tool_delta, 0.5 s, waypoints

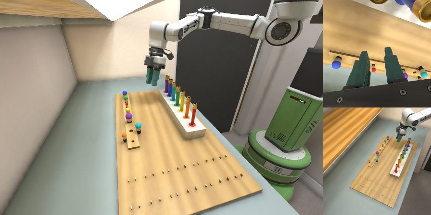R -45 251 664, -17 97 -18, 72 0 -69, 28. Camera 1293, 1 51 86, 100 -1 0

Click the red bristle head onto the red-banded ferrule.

R385468578500499500500
